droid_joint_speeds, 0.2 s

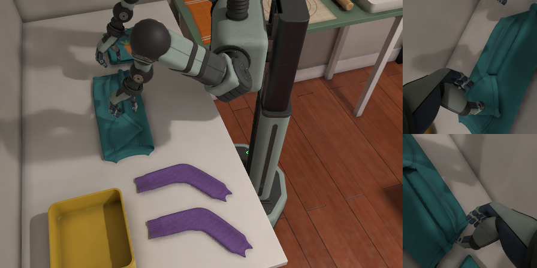R joints 144 -9 1 113 -16 0 -13, 507 -106 99, -9 -4 -100, 89 44 -9, 39, tips 13 13 104, 17 65 106, 3 65 105, -10 66 102. L joints 141 23 38 137 44 15 7, 410 141 95, -11 -1 -99, -99 4 11, 39, tips 13 -14 104, 17 -65 105, 3 -66 106, -11 -66 102. Torso joints 670. Base. Camera 128 1001 1001, 2 -64 -76, -100 -3 0

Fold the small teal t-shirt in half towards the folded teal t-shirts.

[0.13, -0.07, 0.22, 0.25, -0.23, 0.17, -0.40, 0.51, 0.000, 0.000, 0.000, 0.000, 0.000, 0.000, 0.000, 0.000, 0.000, 0.000, 0.000, 0.000, 0.02, 0.54, -0.25, -0.08, -0.28, 0.06, -1.16, 0.52, 0.000, 0.000, 0.000, 0.000, 0.000, 0.000, 0.000, 0.000, 0.000, 0.000, 0.000, 0.000, 0.000, 0.000, 0.000, 0.00]
